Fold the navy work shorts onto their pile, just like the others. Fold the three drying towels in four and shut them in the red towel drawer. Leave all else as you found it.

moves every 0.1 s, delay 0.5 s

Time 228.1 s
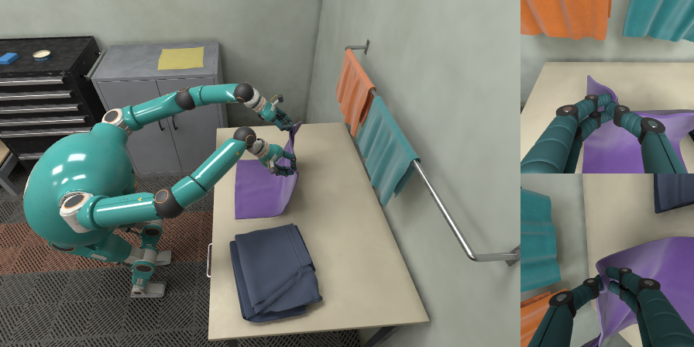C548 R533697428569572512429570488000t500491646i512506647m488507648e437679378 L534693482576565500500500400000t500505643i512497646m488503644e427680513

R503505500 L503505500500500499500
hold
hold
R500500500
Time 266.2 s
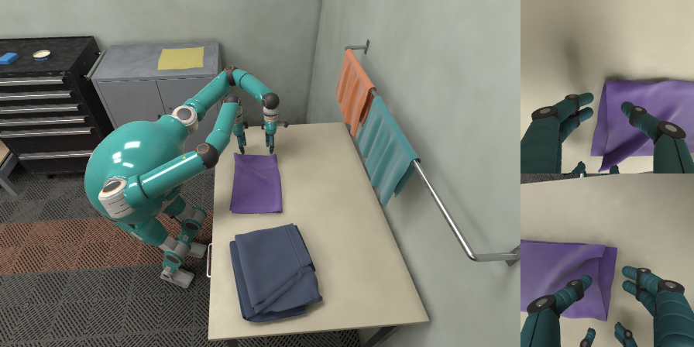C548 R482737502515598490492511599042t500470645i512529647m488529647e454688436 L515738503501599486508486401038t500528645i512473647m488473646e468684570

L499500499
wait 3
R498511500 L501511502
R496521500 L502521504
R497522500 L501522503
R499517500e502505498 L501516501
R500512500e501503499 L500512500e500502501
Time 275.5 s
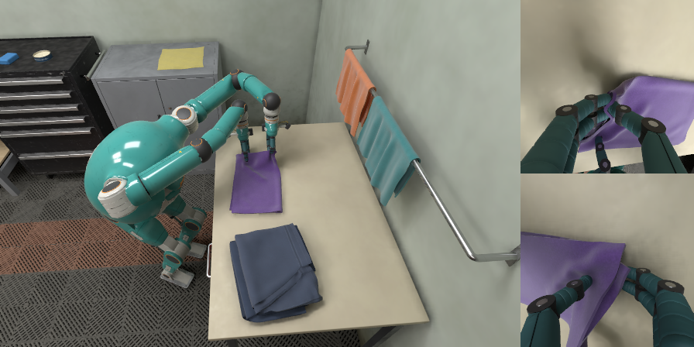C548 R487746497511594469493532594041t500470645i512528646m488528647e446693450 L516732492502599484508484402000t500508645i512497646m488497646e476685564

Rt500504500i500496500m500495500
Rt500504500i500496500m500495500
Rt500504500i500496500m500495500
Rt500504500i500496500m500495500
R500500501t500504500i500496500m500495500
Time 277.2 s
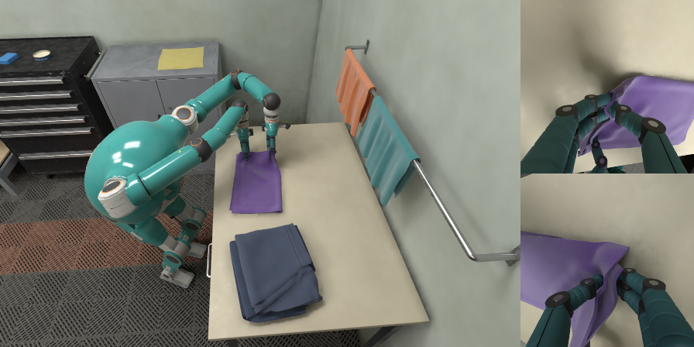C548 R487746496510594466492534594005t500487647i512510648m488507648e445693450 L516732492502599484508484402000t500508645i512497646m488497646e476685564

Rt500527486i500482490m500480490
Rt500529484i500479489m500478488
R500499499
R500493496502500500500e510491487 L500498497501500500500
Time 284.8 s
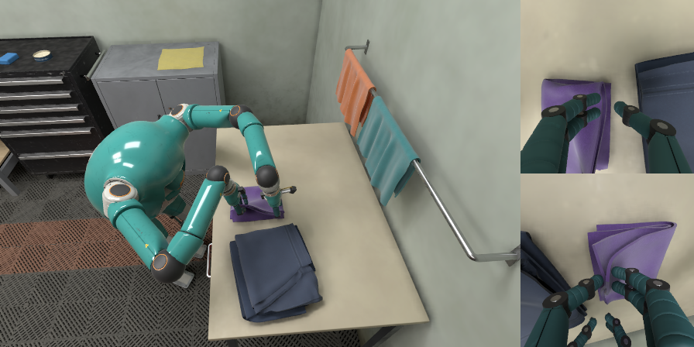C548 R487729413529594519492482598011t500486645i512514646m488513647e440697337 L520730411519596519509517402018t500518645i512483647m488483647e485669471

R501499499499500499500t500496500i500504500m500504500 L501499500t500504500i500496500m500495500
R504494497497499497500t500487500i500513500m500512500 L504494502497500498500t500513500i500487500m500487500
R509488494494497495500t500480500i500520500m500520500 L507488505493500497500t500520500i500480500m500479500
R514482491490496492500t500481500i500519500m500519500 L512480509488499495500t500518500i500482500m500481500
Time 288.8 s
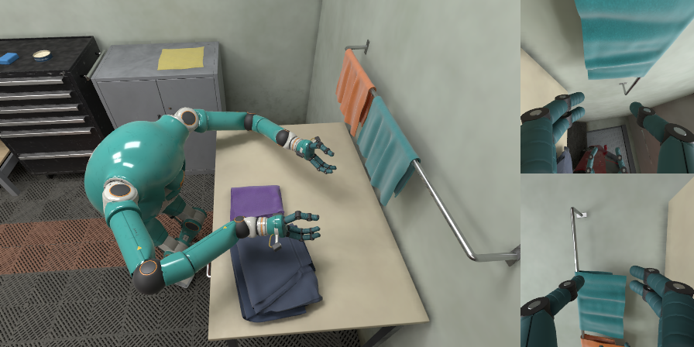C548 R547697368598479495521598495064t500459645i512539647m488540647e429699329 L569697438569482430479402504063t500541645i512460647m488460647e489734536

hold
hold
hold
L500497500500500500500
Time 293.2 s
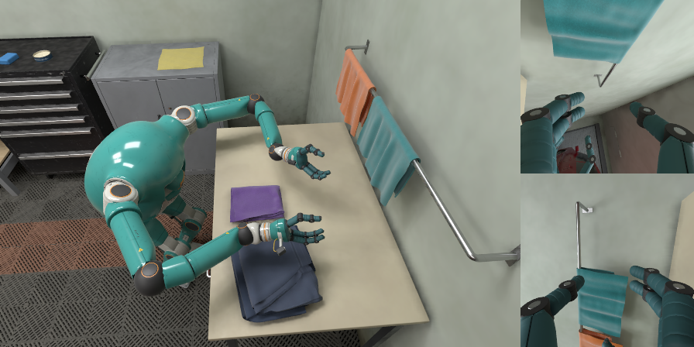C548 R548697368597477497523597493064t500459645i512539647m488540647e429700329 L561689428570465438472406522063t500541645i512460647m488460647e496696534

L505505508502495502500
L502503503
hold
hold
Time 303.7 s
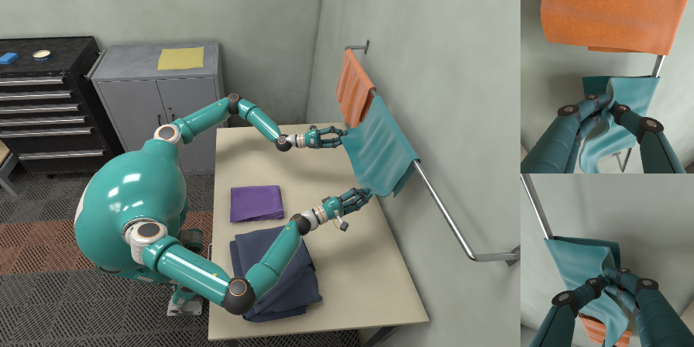C548 R585687395591475533525597502000t500494646i512504647m488504647e488698315 L580686464596475487475403498000t500508646i512497648m488497647e472688524

R474472497499500507500 L473473497499500508500
R474472497499500508500 L473472498499500508500
R474470498499500508500 L474471499499500507500
R475470498499500508500 L475471498499501507500
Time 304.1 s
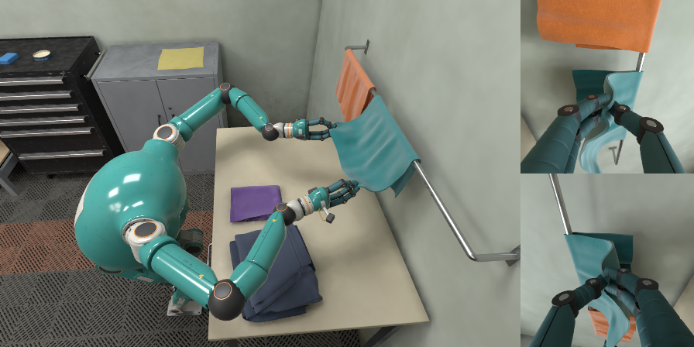C548 R572674393593487533514599501000t500494646i512504647m488504647e482683309 L566674463598486487486401498000t500508646i512497648m488497647e464678529

R477470498499500508500 L476471498500501508500
R477469497499500508500 L476470498500500508500
R477468497500500508500 L477469499499500508500e491488499
R478467498500500508500 L477468499499500508500e497493498
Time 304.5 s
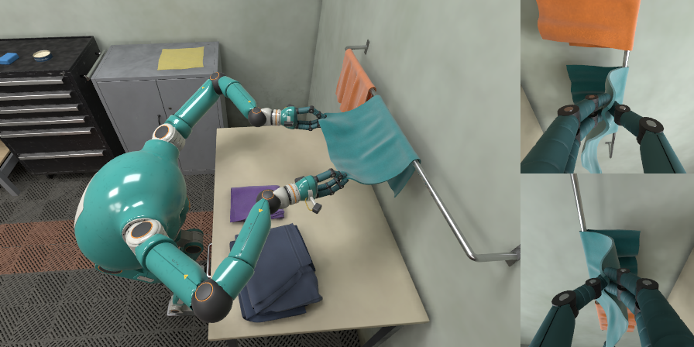C548 R562663392594496533504600500000t500494646i512503647m488504647e475673305 L556663463599496488496400500000t500508646i512497648m488497647e456668532

R478467499499500508500e496488504 L477469499499500509500e501495496
R477468499499500508500e501492507 L477470498499500508500e504494494
R478470498499500508500e502492508 L477470497500500508500e506494491
R478468497499500508500e503490511 L477470498500500508500e508493489
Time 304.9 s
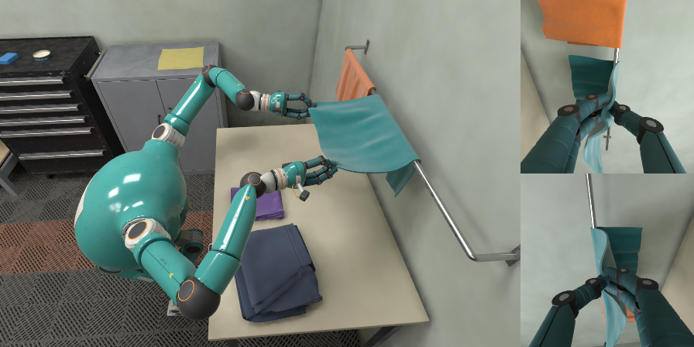C548 R550649391594508533491600500000t500494646i512503647m488504647e469665305 L545649462599508487508400501000t500507646i512497648m488497647e450662532

R476469498499500508500e506491514 L476470498499500508500e509492487
R475469498500500507500e508491516 L476470499499500507500e507489486
R476470498500500507500t500524486e509490519 L475470498499500507500e507487484
R476470498499500507500e508487521 L475471498500500507500e504484482
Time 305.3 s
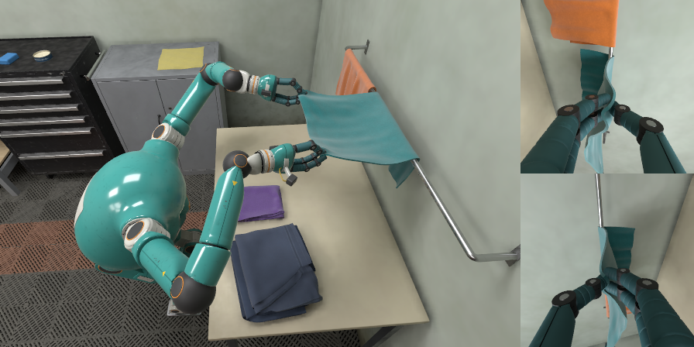C548 R541635390592520533480598498000t500494646i512503646m488504647e468660307 L535636461597520487521402501000t500507646i512497648m488497647e452659530

R475471498499500507500e502483521 L475472498500500507500
R475471498499501507500 L475472498499500506500
R476473498500501506500 L476473498499500506500
R479476498500500505500 L478476499500499506500
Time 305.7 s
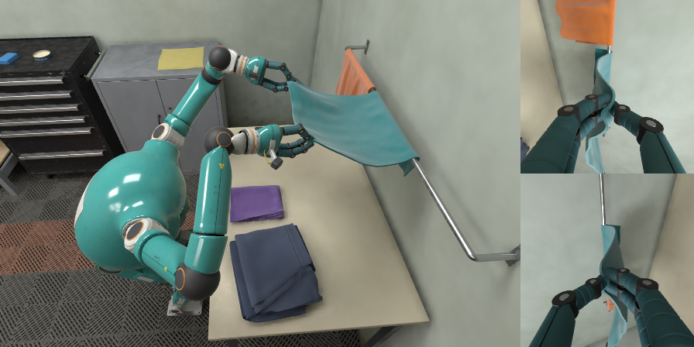C548 R530622389589530534469595497000t500494646i512503646m488504647e471656314 L524623460594531487531405503000t500507646i512497648m488497647e455655524

R484482498500500504500 L483481499500499504500
R488487499499501503500 L489487498500500503500
R494493500 L495494499
R499497500500500500500
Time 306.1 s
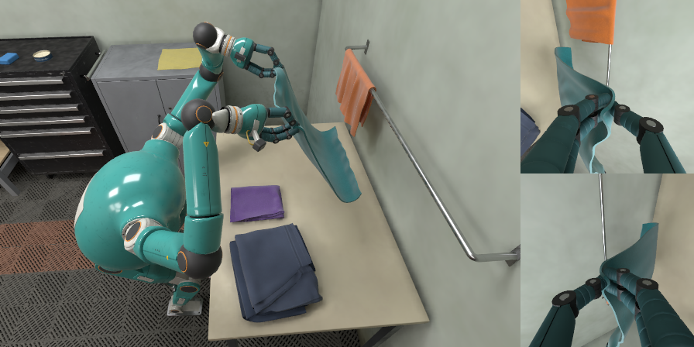C548 R519611388586539533460591497000t500494646i512503646m488504647e470648322 L513612460591540486540409503000t500507646i512497648m488497647e454646516

R501500500
hold
hold
hold
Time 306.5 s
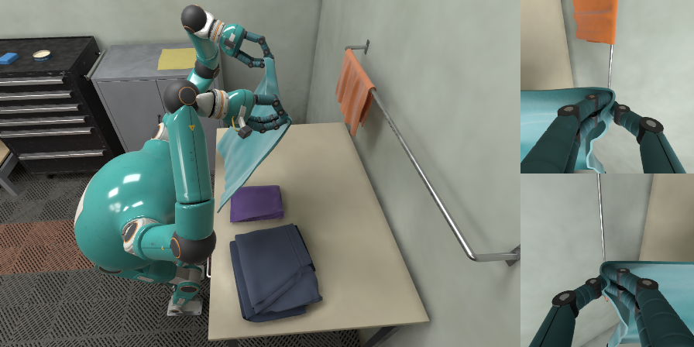C548 R515606388584542533456590496000t500494646i512503646m488504647e468643326 L509607459589543487544410503000t500507646i512497648m488497647e452641512

hold
hold
hold
hold
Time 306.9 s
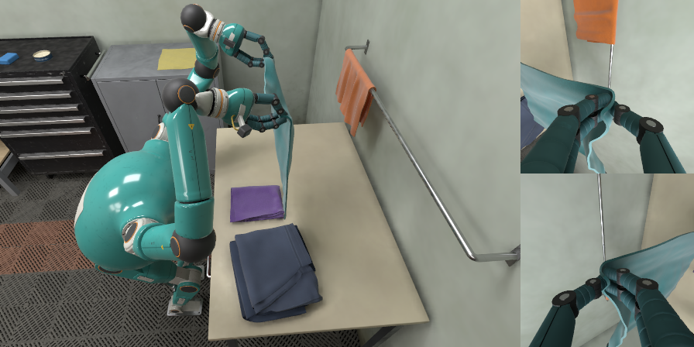C548 R515606388584542533456590496000t500494646i512503646m488504647e468643326 L509607459589543487544410503000t500507646i512497648m488497647e452641512

hold
hold
hold
hold
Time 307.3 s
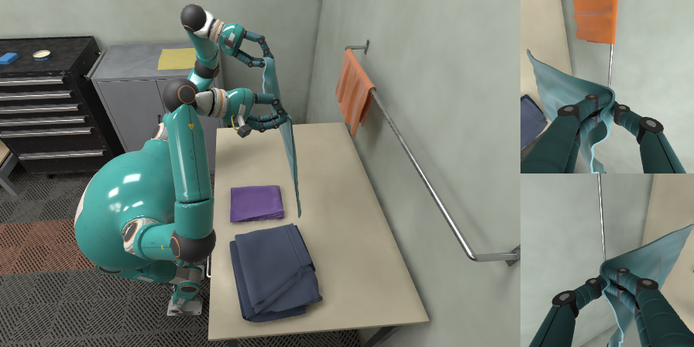C548 R515606388584542533457590496000t500494646i512503646m488504647e468643326 L509607459589543487544410503000t500507646i512497648m488497647e452641512

hold
hold
hold
hold
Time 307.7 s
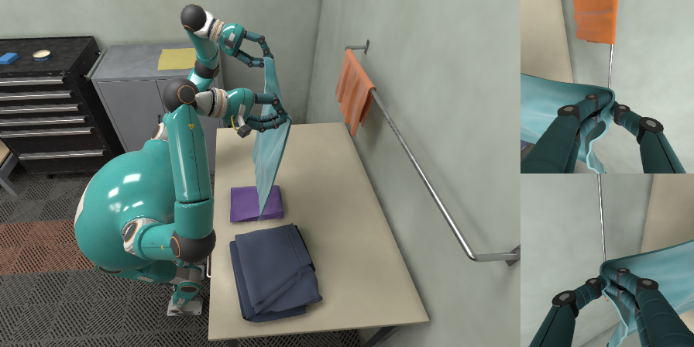C548 R515606388585542533457590496000t500494646i512503646m488504647e468643326 L509607459589543487544410503000t500507646i512497648m488497647e452641512

hold
hold
hold
hold
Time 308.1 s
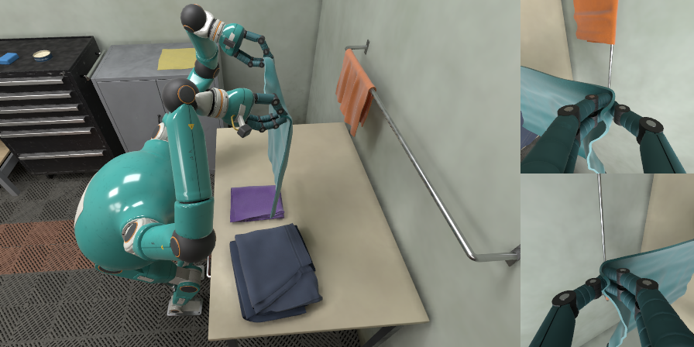C548 R515606388585542533457590496000t500494646i512503646m488504647e468643326 L509607459589543487544410503000t500507646i512497648m488497647e452641512

hold
hold
hold
hold
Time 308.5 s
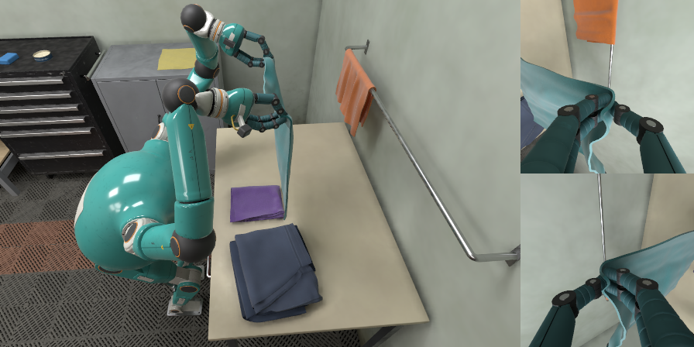C548 R515606388585542533457590496000t500494646i512503646m488504647e468643326 L509607459589543487544410503000t500507646i512497648m488497647e452641512

hold
hold
hold
B499501500
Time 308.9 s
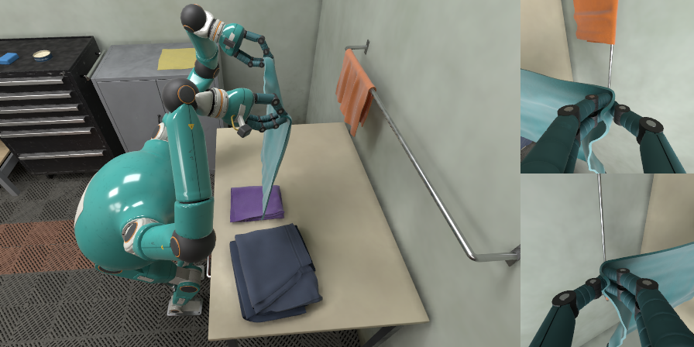C548 R515606388585542533457590496000t500494646i512503646m488504647e468643326 L509607459589543487544410503000t500507646i512497648m488497647e452641512

B498504500
L499499501 B496507500
B493511500
B491514500
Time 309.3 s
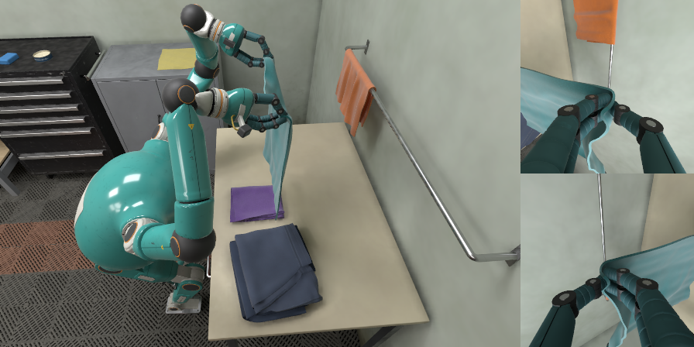C548 R515606388585542533457590496000t500494646i512503646m488504647e468643326 L509607459589543487544410503000t500507646i512497648m488497647e452641512

B490517500
B488520500
B486522500
B485525500
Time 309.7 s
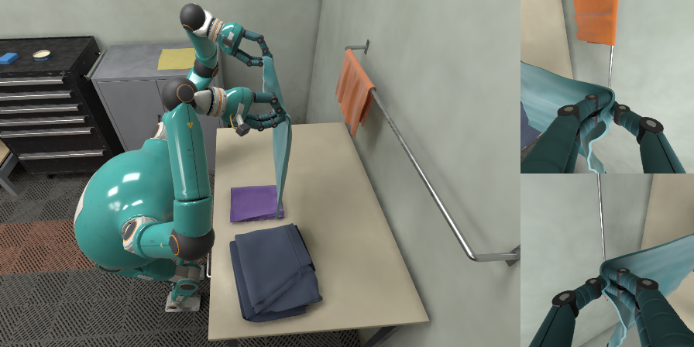C548 R514606390584542533456590496000t500494646i512503646m488504647e466643329 L508607462589543487544410503000t500507646i512497648m488497647e450641514

B484528500
B482530500
B480532500
B479534500
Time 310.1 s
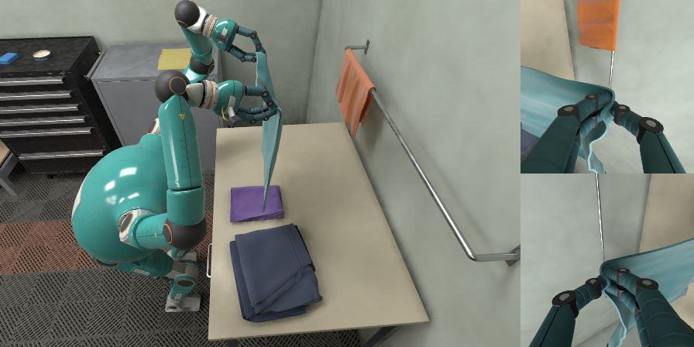C548 R507606399584542533456590496000t500494646i512503646m488504647e460643336 L501607471589543487544410503000t500507646i512497648m488497647e444641522

B478535500
B478537500
B477538500
B476539500
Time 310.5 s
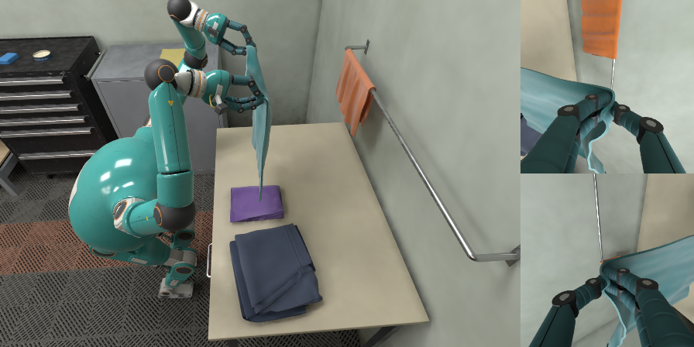C548 R499606410584542533456590496000t500494646i512503646m488504647e452643348 L493607482589543487544410503000t500507646i512497648m488497647e435641534

B476539501
B476540500
B476540500
B476539500
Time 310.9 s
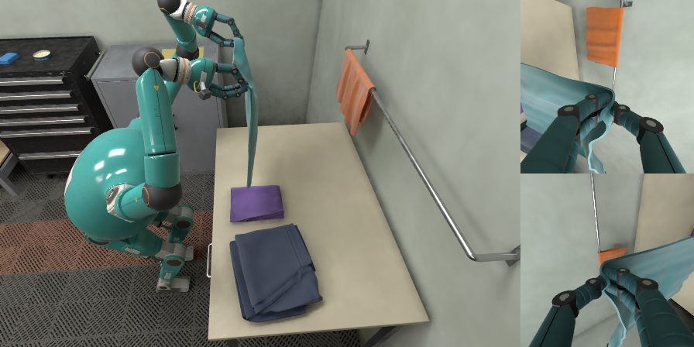C548 R487606427584542533457590496000t500494646i512503646m488504647e441643363 L481607498589543487544410503000t500507646i512497648m488497647e425641549

B476539500
B476538500
B477537500
B478536500
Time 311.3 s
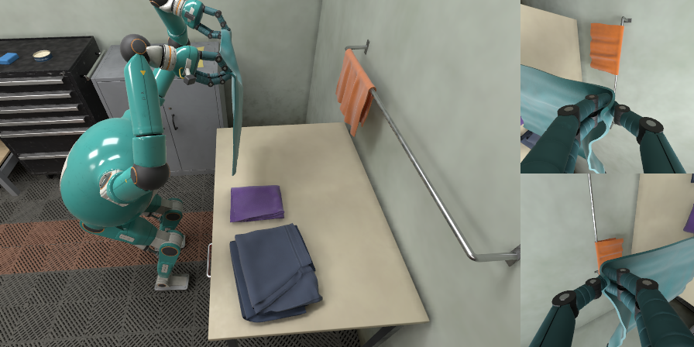C548 R475606443584542533457590496000t500494646i512503646m488504647e429643380 L469607515589543487544410503000t500507646i512497648m488497647e413641565

B480535500
B481533500
B481530500
B482528500
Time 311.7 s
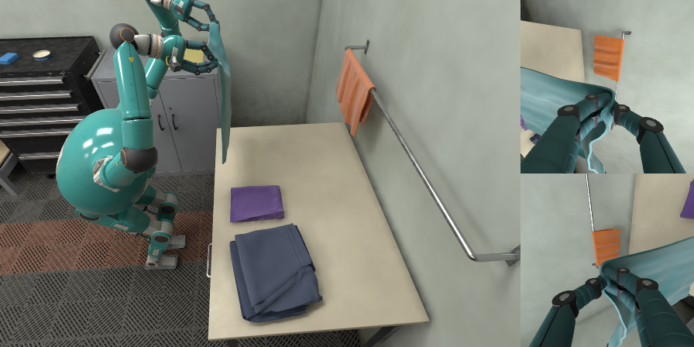C548 R463606459584542533457590496000t500494646i512503646m488504647e418643395 L457607530589543487544410503000t500507646i512497648m488497647e401641581

R499500499 B484526501
B486523501
B488521500
B489518500
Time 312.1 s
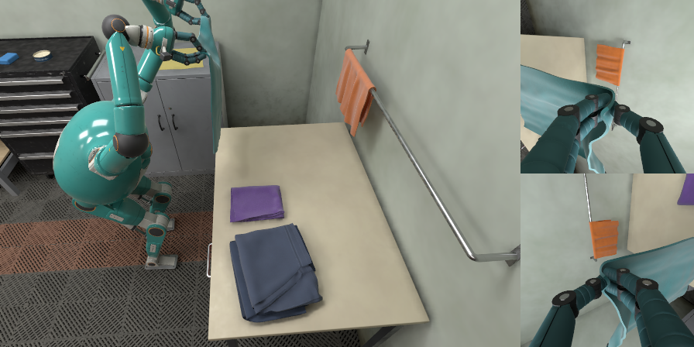C548 R455606471584542533457590496000t500494646i512503646m488504647e408643409 L449607542589543487544410503000t500507646i512497648m488497647e391641594

B491515500
L500500499 B493511500
B495508500
B497505500
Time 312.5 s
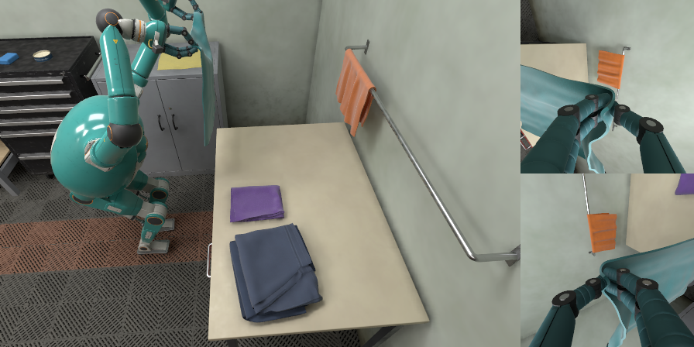C548 R447606481584542533457590496000t500494646i512503646m488504647e401643418 L441607553589543487544410504000t500507646i512497648m488497647e384641604

hold
hold
hold
hold
